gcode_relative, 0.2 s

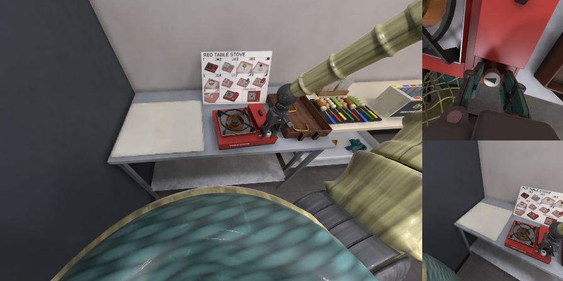R 499 -462 85, 1 1 -100, -18 -98 -1, 45. Head -17 53. Camera 121 -23 655, 58 -18 -80, -30 -95 0

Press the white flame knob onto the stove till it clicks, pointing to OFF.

G4 P0
